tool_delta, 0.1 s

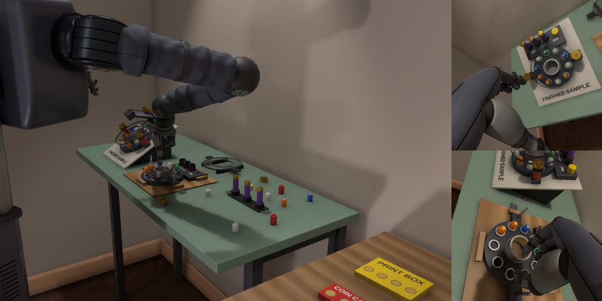R -213 430 1332, 0 100 1, -19 -1 98, 15, tips 15 26 124, 15 68 125, 6 43 74, -10 40 66, -21 39 59. L -518 253 1527, 0 100 0, -66 1 -75, 96, tips 15 12 123, 21 -106 124, 4 -106 125, -13 -107 122, -28 -104 102. Base. Camera 526, 0 29 96, 100 -1 0

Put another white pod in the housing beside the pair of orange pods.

R471460499501501502499t500500500i500500500m500500500r500500500l500500500 L500500500 B500500500
